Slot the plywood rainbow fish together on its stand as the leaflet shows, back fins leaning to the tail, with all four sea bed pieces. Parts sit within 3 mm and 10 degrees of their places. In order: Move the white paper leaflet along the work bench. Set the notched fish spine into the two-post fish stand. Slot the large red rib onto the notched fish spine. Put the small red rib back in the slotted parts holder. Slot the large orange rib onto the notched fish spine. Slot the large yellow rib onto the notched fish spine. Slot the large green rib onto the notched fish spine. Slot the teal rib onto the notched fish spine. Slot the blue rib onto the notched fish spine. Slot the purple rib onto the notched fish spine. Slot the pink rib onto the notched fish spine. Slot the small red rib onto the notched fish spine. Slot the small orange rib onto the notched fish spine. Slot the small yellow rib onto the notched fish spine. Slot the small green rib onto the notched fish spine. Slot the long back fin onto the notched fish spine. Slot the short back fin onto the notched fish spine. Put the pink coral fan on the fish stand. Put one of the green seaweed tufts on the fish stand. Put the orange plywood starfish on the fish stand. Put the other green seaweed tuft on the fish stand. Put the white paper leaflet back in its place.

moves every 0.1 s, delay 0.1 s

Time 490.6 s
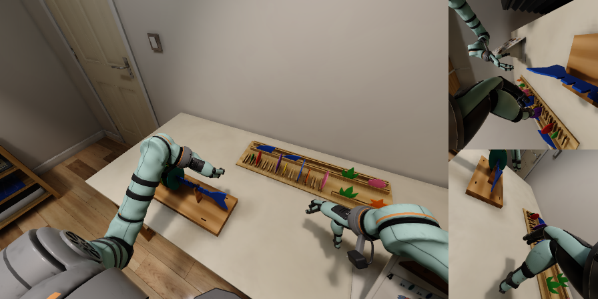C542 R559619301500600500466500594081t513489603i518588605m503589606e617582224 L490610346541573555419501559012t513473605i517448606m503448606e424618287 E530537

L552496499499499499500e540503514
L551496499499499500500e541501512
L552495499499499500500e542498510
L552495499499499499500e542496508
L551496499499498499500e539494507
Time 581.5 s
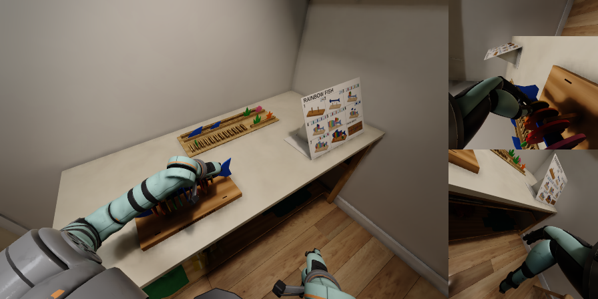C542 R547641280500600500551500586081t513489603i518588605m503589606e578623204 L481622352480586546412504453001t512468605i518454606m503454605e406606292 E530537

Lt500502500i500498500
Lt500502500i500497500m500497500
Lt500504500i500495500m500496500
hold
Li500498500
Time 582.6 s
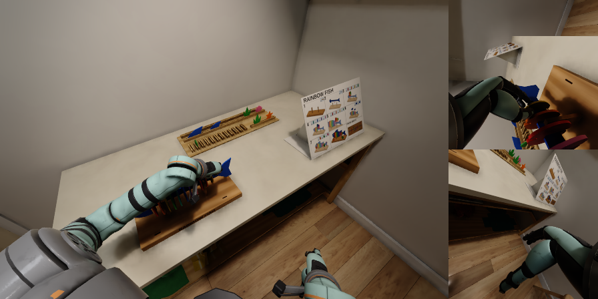C542 R547641279500600500551500586081t513489603i518588605m503589606e578623204 L481622352480586546412504453011t513472605i518449606m503449605e406606293 E530537

L502492495
L503489496t500500501
L504486509500501500500
L504485525501503500500e508492519
L503489540502506501500e507488522
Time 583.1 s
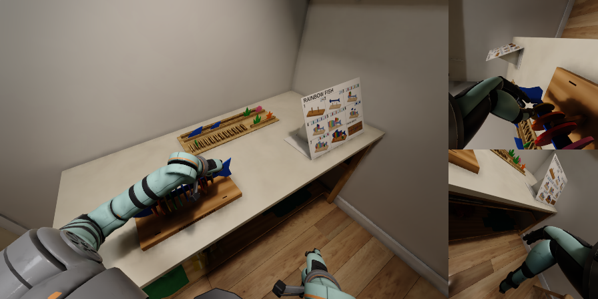C542 R547641280500600500551500586081t513489603i518588605m503589606e578623204 L483618353480586546412505453012t513473605i518449606m503449605e408605296 E530537

L502493549502510501500e505484523
L501495552502511500500
L501495552503511500500
L501495552503511500500
L502494552503511500500
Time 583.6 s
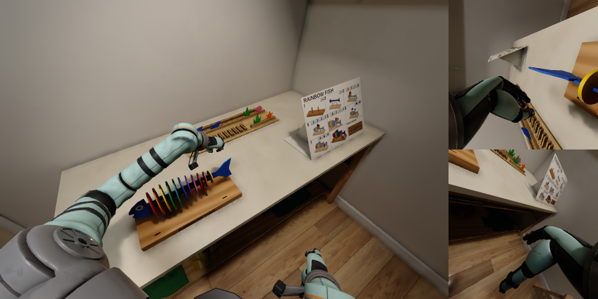C542 R547641279500600500551500586081t513489603i518588605m503589606e578623204 L484615380487585552405504469011t513473605i518449606m503449605e412597308 E530537

L502494552503511500500e525487525
L501495550503510500500
L502496540502506500500
L501496528502502501500
L501497513
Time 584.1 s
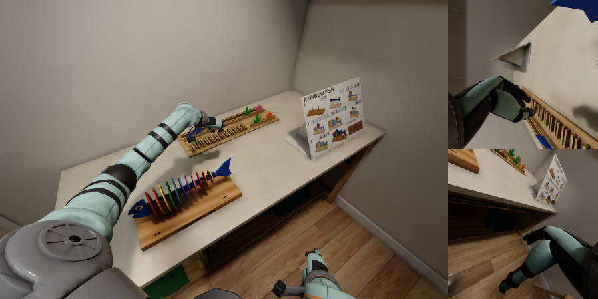C542 R546641279500600500551500586081t513489603i518588605m503589606e578623203 L485613407497583556401505487011t513473605i518449606m503449605e425588321 E530537

L501498502501500500500
hold
hold
hold
L500498499 B504496505
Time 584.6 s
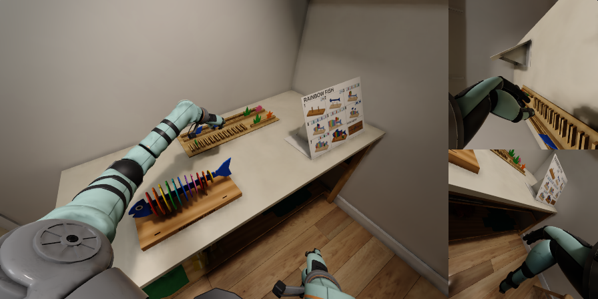C542 R546641279500600500551500586081t513489603i518588605m503589606e578624203 L485613411497582557401505487011t513473605i518449606m503449605e428587323 E530537

B512489515
B520482525
B528476534
B535470542
B540465549
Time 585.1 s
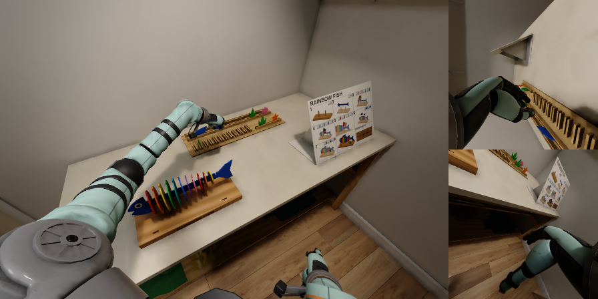C542 R548641279500600500551500586081t513489603i518588605m503589606e583623206 L486612411497582557401505487011t513473605i518449606m503449605e431587324 E530537

R500499500 B544461555
B548459558
B550459560
B549459560
B547460557
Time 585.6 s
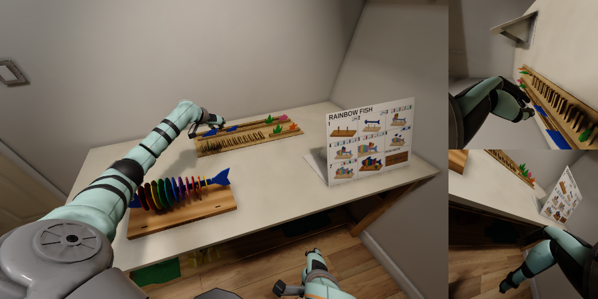C542 R546641280500600500551500586081t513489603i518588605m503589606e578624204 L485612411497582557401505487011t513473605i518449606m503449605e428587324 E530537

B545462553
B540466548
B533471542
B526476533
B519483524
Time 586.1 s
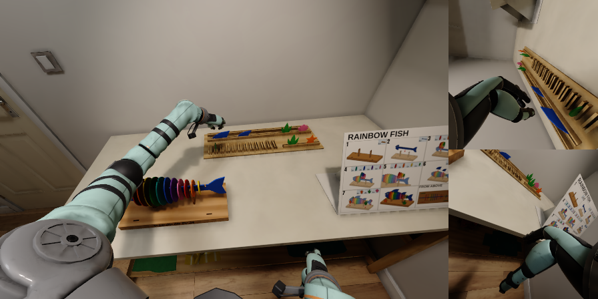C542 R546641279500600500551500586081t513489603i518588605m503589606e579624205 L485613411497582557401505487011t513473605i518449606m503449605e427587322 E530537

B511490514
hold
hold
hold
hold
